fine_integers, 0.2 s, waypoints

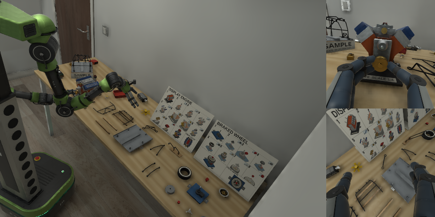R 401 -605 260, 30 -57 -77, -88 -47 0, 126, tips 0 -75 146, 12 74 147, -12 74 147. L 454 -68 52, 95 -32 -1, -32 -95 0, 24, tips 0 22 144, 12 -20 146, -12 -19 146. Base. Camera -744 -1130 1153, 77 22 -60, 38 -91 16
40133,-60543,26030,22836,-13721,8324,12610,0,-7488,14557,1151,7367,14672,-1151,7367,14672,45376,-6792,5199,20507,-3342,20375,2440,0,2178,14442,1152,-2003,14625,-1152,-1941,14625,0,0,0

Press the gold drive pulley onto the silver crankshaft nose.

40137,-60548,26026,22835,-13723,8327,12610,0,-7483,14560,1151,7360,14675,-1152,7360,14675,45695,-6880,5229,20520,-3335,20365,947,0,641,13904,1151,-743,14227,-1152,-709,14239,2,1,6
